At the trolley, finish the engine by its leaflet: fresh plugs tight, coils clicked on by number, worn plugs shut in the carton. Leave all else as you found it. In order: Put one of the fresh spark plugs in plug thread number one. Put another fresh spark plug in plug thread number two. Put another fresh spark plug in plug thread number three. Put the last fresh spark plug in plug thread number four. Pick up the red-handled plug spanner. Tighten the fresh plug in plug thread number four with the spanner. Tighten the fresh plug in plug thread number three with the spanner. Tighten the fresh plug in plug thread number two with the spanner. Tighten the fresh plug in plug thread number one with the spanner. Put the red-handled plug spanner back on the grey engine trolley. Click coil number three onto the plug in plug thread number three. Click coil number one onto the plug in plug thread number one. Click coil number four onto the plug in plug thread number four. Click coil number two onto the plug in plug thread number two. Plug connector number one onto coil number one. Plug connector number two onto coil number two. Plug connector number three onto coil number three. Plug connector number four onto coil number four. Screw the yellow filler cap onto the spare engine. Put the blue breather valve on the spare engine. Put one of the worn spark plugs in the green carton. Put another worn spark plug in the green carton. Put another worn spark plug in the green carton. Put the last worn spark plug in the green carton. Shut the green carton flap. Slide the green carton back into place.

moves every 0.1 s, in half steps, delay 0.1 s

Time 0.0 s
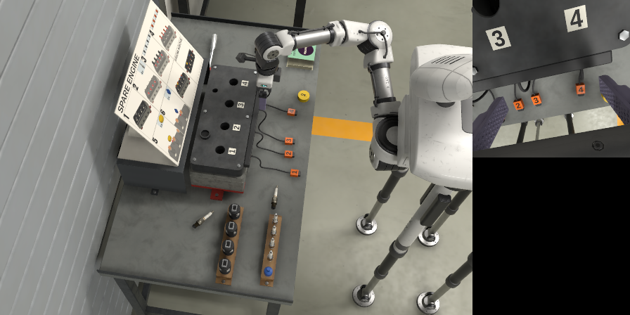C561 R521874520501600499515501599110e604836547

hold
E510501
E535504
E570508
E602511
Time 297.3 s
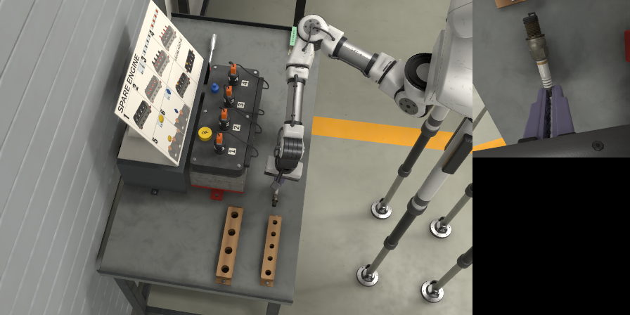C561 R532911457491600501402490518004e555823541

R502404504498502501500e521446514
R503398510498508501500e527440517
R509404529500524500500e538442527
R518420550499542498500e550450541
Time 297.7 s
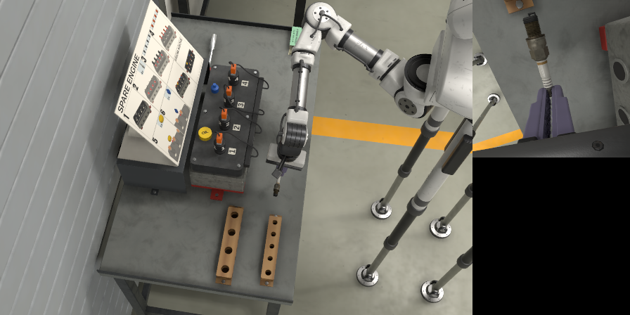C561 R533893459490599501403490522004e558814543

R523452567499554498500e557464551
R525480575497560499500e562480555
R524498578497564499500e563488553
R525502580497564499500e567486548
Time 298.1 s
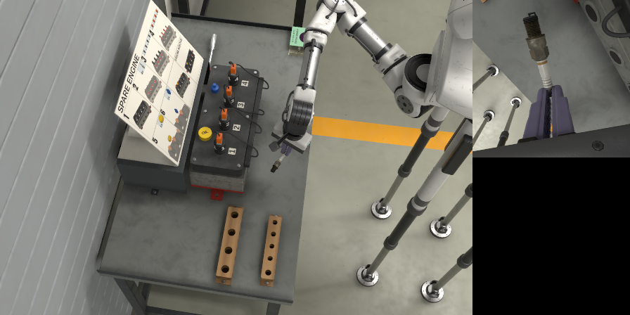C561 R537884473491600503419491558004e569806553

R527504579500564500500
R527504579500564500500e567508548
R527504579500564500500e566532551
R527504579498564501500e573526547
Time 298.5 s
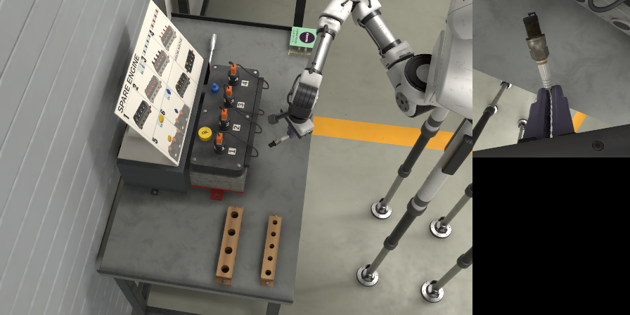C561 R543885489494600506454491588004e583805563

R526502577501564502500e575502537
R526502577502564504500e577490529
R526502577502564504500e577492524
R525502580502562504500e579490521
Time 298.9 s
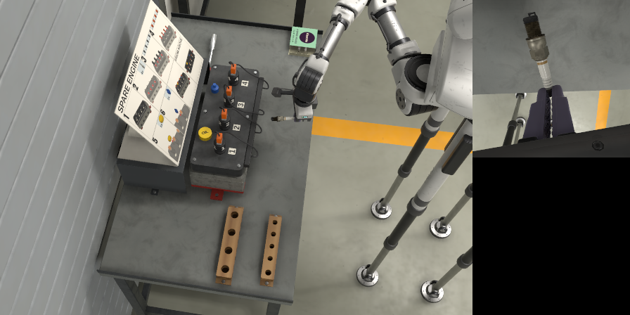C561 R548886505496599509498491600004e599807572

R525502580502562504500e579490516
R527504579503564505500e577490513
R526504577503564505500e575492509
R526502577503564505500e574492506
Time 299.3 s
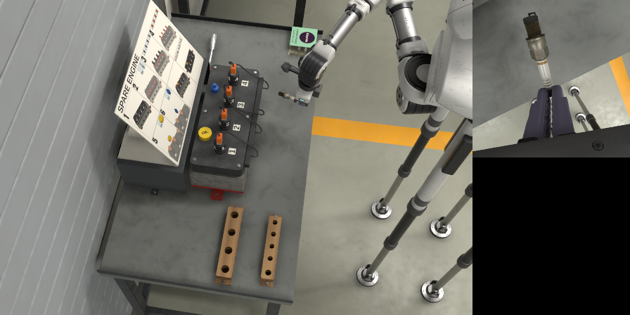C561 R553886521497599512543490590004e616806575

R526502577503562505500e572494502
R527502579504562507500e570494499
R525502580504562507500e567496498
R524502578504564507500e559496495
